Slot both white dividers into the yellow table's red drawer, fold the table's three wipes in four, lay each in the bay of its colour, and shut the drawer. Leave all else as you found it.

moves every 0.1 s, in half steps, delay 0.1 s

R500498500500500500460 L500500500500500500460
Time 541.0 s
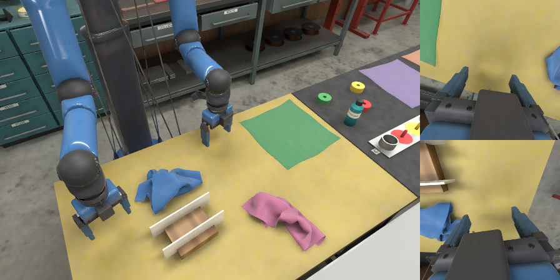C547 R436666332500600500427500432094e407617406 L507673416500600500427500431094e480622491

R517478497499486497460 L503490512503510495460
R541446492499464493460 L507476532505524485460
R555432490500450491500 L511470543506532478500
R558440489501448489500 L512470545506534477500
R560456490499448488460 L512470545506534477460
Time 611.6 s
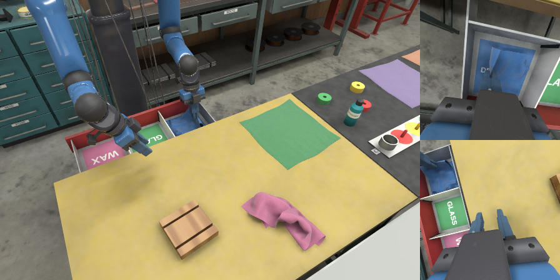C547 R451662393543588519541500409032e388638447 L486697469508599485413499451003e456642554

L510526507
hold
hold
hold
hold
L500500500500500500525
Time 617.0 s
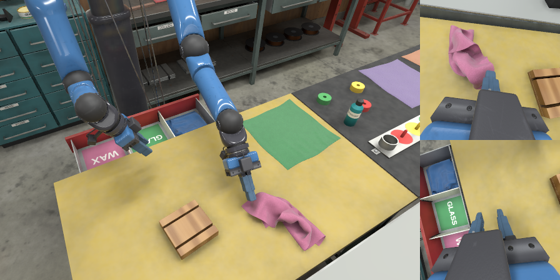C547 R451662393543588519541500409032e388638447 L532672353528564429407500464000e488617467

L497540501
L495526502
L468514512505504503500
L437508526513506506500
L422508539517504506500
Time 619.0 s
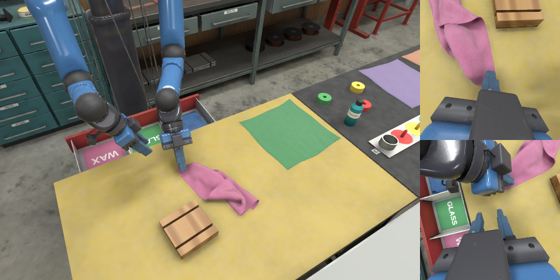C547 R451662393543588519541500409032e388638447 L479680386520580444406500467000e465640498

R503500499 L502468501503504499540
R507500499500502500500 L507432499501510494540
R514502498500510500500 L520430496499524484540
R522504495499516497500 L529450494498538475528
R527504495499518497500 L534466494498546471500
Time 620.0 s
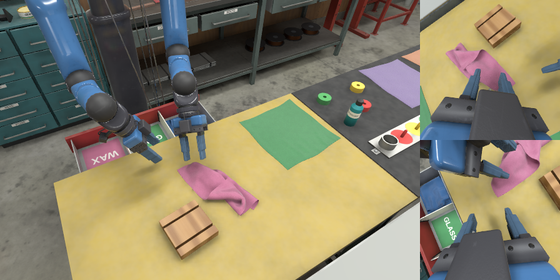C547 R460663391549587510521500402065e390638448 L491664383513574434408535520042e469640498

R527498495499518497500 L534500494497548468500
R527498495499516497500 L534502494496548470500
R526500492501516498500 L534502494499548469500
R526500492502518496500 L534502494497548468500
R528498493500518496500 L533502495497548468500
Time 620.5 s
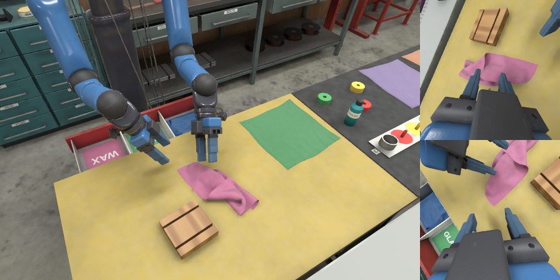C547 R468663389551586502505499400065e392638449 L500664381503570429440558555042e474639497

R525500494499518497500 L533502495499546469500
R528502493499518497500 L536502494497548468500
R530508492501518498500 L539506496497548468500
R535524492501518498500 L549510494499548469500
R539536492499516497500 L553512494498544471500
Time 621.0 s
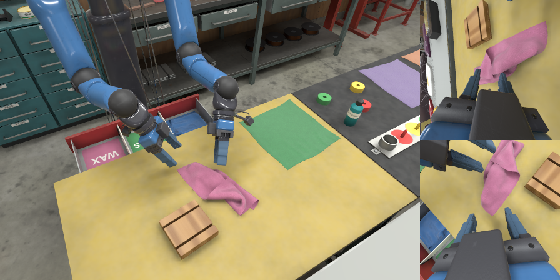C547 R476664387553585493487500401065e394637449 L510665380491569429490571570042e481636493

R525526494499510497500 L535508496499528482500
R507508499 L511502501
hold
hold
hold
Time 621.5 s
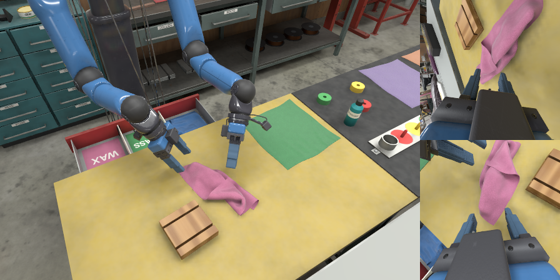C547 R481669386553584489479500402065e396637450 L518667379485571431515570569042e487633489

hold
R504512500504498520470 L501506498500498500495
R504524500507494536500 L499510497
R504524500508492541500 L497516497500498500500
R504526502507494536500 L498520495
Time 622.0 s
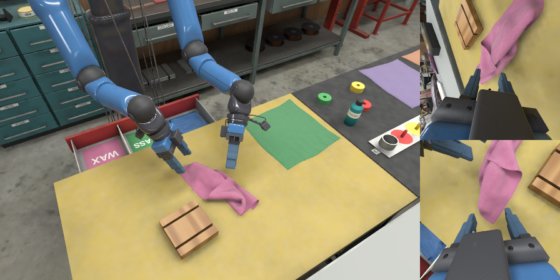C547 R481672386542590492481500402065e401634446 L517668379486571431514570570041e487633489

R502528501503498521500 L497530488
R500530500 L494536480
R498530499499500502500 L492528479
R497526501500500500465 L496514480498498499463
R499514502 L498506490
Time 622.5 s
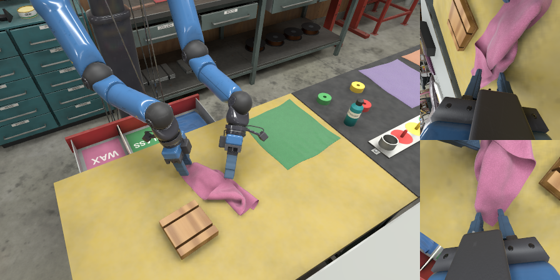C547 R482680386525597496484500401035e408629442 L516676375486571431514570570037e487631486

L499500497500500500500
hold
hold
hold
hold
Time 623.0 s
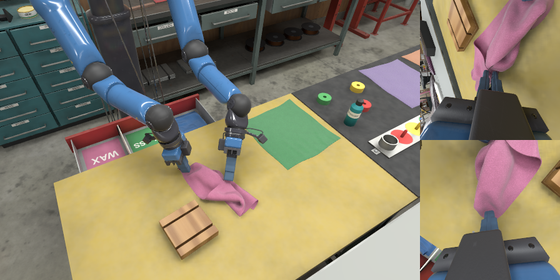C547 R482681386526597496484500401000e408629443 L516677373487571431513571569002e487630485

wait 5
L501500498
hold
hold
hold
R500504500500500500539
hold
hold
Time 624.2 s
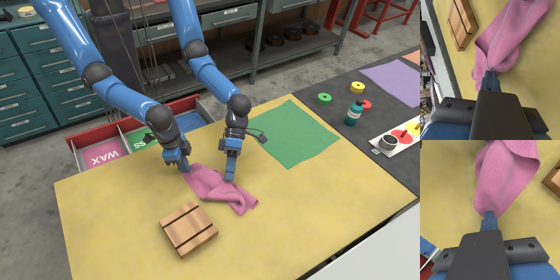C547 R482681386526597496484500401000e408629443 L516677373487571431513571569001e487630485

hold
hold
hold
hold
hold
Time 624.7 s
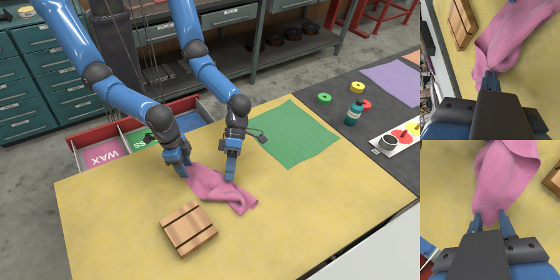C547 R482681386526596495484500401039e408629443 L516677373487571431513571569001e487630485

R499498502
R499486502
R503484499
R505492498
R504506500
R504514500
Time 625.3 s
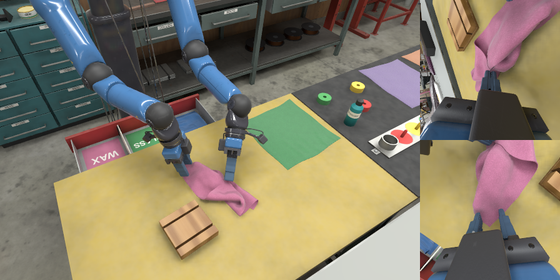C547 R482679386526597496484500401039e409628442 L516677373487571431513571569001e487630485

R502514501
hold
R497504501
R498504499500500500490
R499504502502500501490
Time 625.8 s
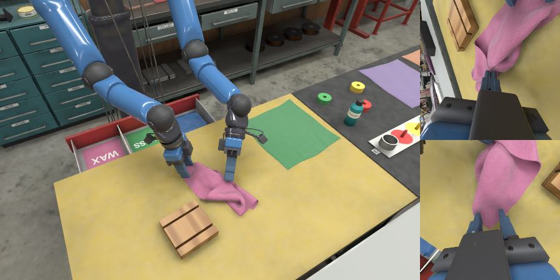C547 R483681386526596495484500401039e409628442 L516677373487571431513571569001e487630485

R499504502502500501490
R498504499500500500490
R498504499500500500490
R497504501500500500490
R499504502500500500490
R500504500500500500490
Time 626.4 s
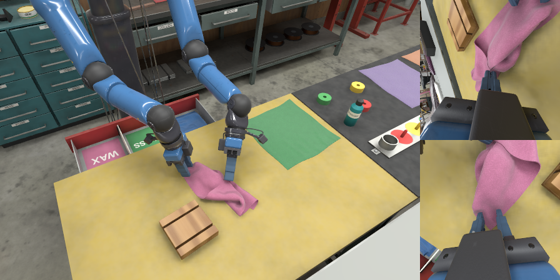C547 R483681386526596496484500401027e409628442 L516677373487571431513571569001e487630485

R500504500500500500490
R499504502500500500490
R499504502500500500490
hold
R498504499502500501495
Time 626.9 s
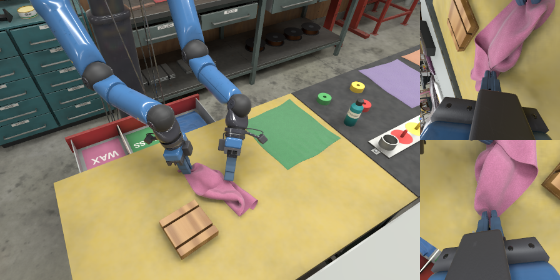C547 R483681386526596496484500401008e409628442 L516677373487571431513571569001e487630485

hold
hold
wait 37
R507482494489484504500 L513476506496500498500
R514458489477468507500 L524454511495502497500
R519444487472462509500 L529446513495504496500
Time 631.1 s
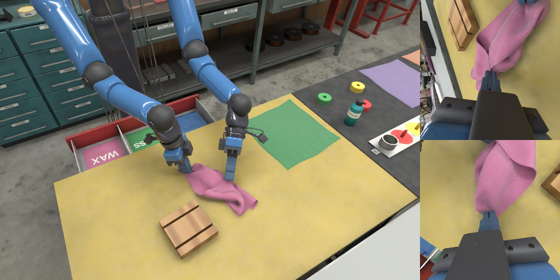C547 R483680385525597494489497401002e410628442 L517675373487570430514571569001e487631485

R517442486473462510500 L529444513494502495500
R521438483474462508500 L531440514493502497500
R522434481474462508500 L533438515493502497500
R523426478473462510500 L538432518493502497500
R526422477473462510500 L542428519495504497500
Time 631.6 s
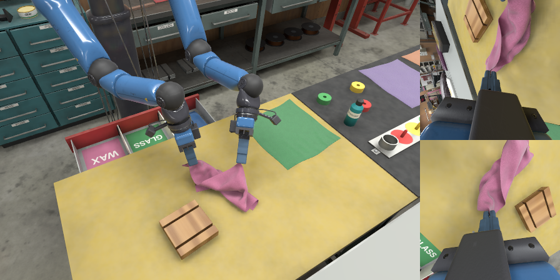C547 R489664381522595478526473407002e415625442 L526658377488566426518575564001e490631488

R526418477474462508500 L544426520495504496500
R526416477474462508500 L542424519494502495500
R526416477474462508500 L542424519493502497500
R526418477474464508500 L542424519493504497500
R529418476473464510500 L542426519493504497500
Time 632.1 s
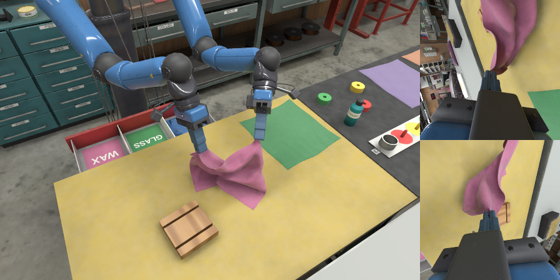C547 R496641374526590464559456433002e422618440 L537638383489562423523578559001e497628487

R531416477473462510500 L544426520493502497500
R528416478472462507500 L544424518494502495500
R528416478472462507500 L542424519494502495500
R528416478474462508500 L542424519493502497500
R524422480477466507500 L540430518495502497500
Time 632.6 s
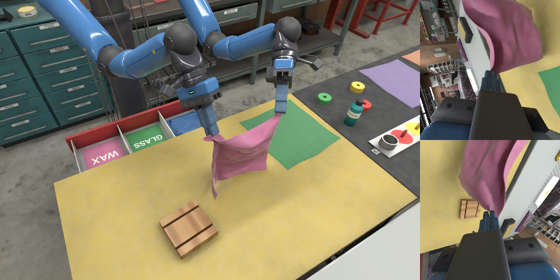C547 R504618368534581452581449471002e428610436 L549617388489558419527580553001e507622486

R515452487485480504500 L524458511496502498500
R506484496495492502500 L507486503
R500500500
hold
hold
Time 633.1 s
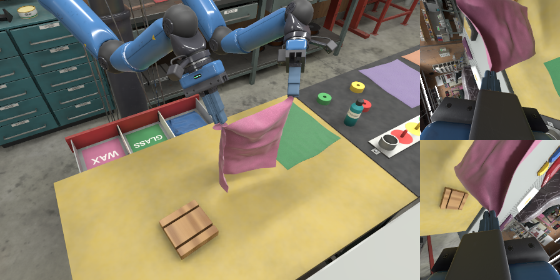C547 R508607365539577450586450491002e431605434 L555608391489555417529581551001e512618485

hold
L499498502
hold
L499500502
L499500502
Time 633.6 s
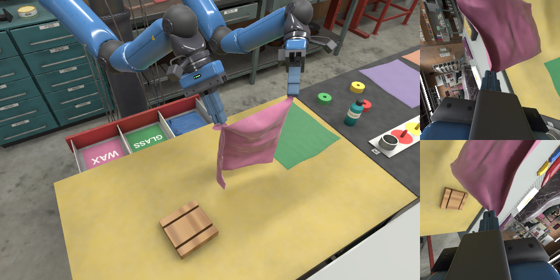C547 R508607365539577450586450491002e430605434 L555608391489555417529581550001e512618485

hold
hold
hold
hold
hold
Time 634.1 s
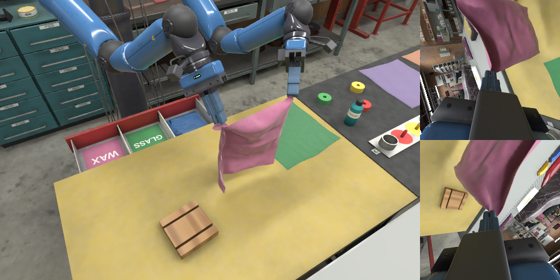C547 R508607365539577450586450491002e430605434 L555608391489555417529581550001e512618485

hold
hold
hold
hold
hold
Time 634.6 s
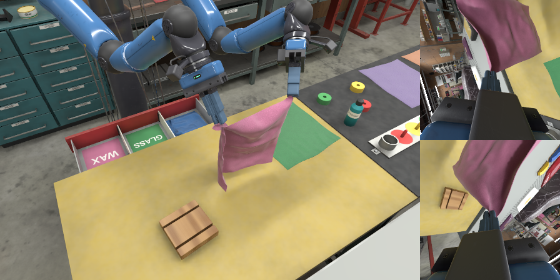C547 R508607365539577450586450491002e430605434 L555608391489555417529581550001e512618485

hold
hold
hold
hold
hold
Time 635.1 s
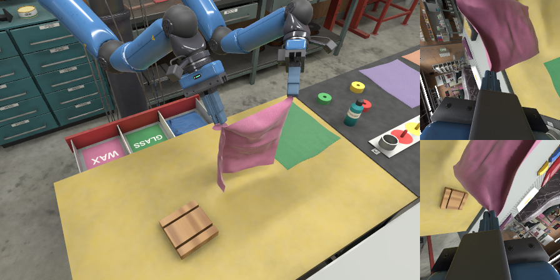C547 R508607365539577450586450491002e430605434 L555608391489555417529581550001e512618485

hold
hold
hold
hold
hold
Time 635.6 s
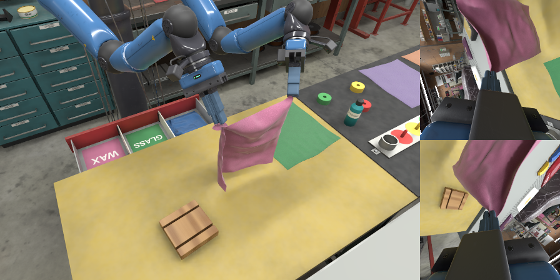C547 R508607365539577450586450491002e430605434 L555608391489555417529581550001e512618485

hold
hold
hold
hold
hold
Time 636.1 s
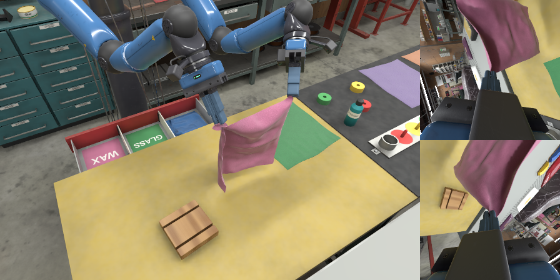C547 R508607365539577450586450491002e430605434 L555608391489555417529581550001e512618485

hold
hold
hold
hold
hold
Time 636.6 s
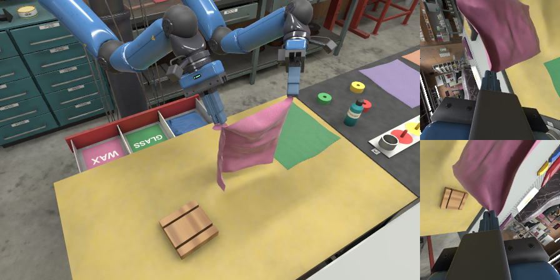C547 R508607365539577450586450491002e430605434 L555608391489555417529581550001e512618485

hold
hold
hold
hold
hold
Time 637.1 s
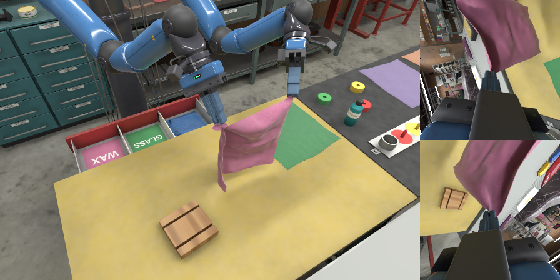C547 R508607365539577450586450491002e430605434 L555608391489555417529581550001e512618485

R514510469 L514510469
R527524442 L528524440
R522532446 L522532446502500501500
R512538470498500499500 L511538472505500503500
R492542507496500498500 L493544510507500503500
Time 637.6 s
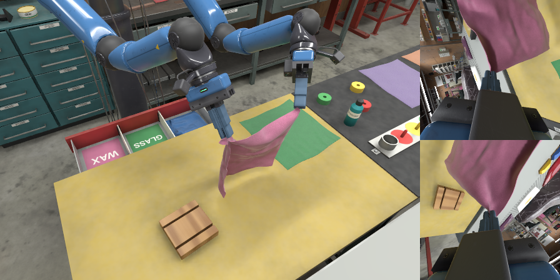C547 R512612356539577450586450490002e432600430 L559612382488556418529581551001e514613481

R475546544495500496500 L475546544511500505500
R465548567495500496500 L465548566511498505500
R459550574495500497500 L459548574511500505500
R459554576 L459554576512500508500
R459558574496500498500 L458558573510500507500
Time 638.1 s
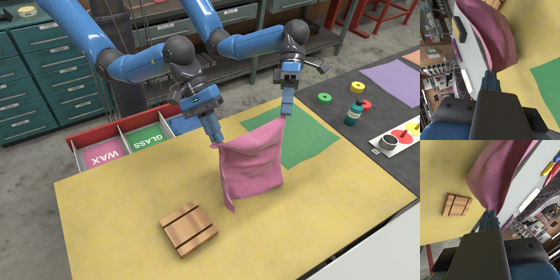C547 R506625367541574447585448492002e423617440 L552625393486563423525577559001e508622488

R462562573 L458562573509500504500
R460566572498500499500 L459566574507502503500
R461568570498500499500 L461568570505502504500
R464570569 L462570568505500504500
R465572567498500499500 L463570566505500503500
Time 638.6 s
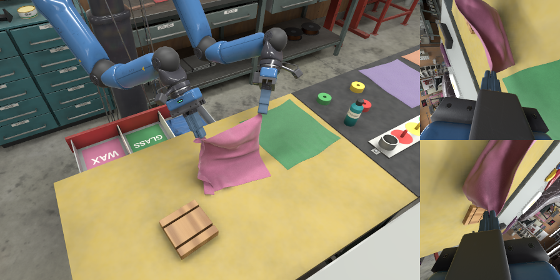C547 R494643387542572445584446494002e407634456 L541643413483567428521574564001e496636503

R463572566 L463572566507502503500
R464570565498500499500 L464572565507502503500
R467568562 L465568561
R470566556 L468564556502500501500
R472560551 L472560551
